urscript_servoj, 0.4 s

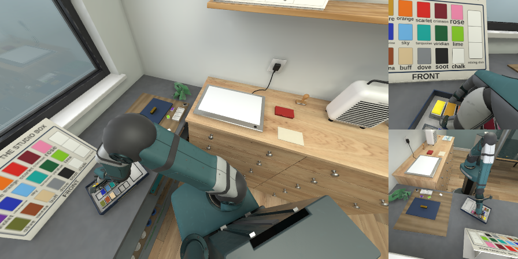R joints -59 39 117 -27 52, 332 530 26, -21 57 -79, 94 35 0, 14, tips 14 26 124, 16 67 126, 6 44 65. Torso joints 568. Base. Camera 7 146 710, 54 -22 -81, -37 -93 0
servoj([-1.0360, 0.6815, 2.0474, -0.4756, 0.9043])
rq_move(217)
set_thumb([0.014, 0.026, 0.124])
set_index([0.016, 0.067, 0.126])
set_middle([0.006, 0.044, 0.065])
set_torso([0.568])
set_base([0.000, 0.000, 0.0000])

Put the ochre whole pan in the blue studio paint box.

servoj([-1.0354, 0.6796, 2.0499, -0.4742, 0.9042])
rq_move(214)
set_thumb([0.014, 0.024, 0.124])
set_index([0.016, 0.069, 0.125])
set_base([0.000, 0.000, -0.0001])
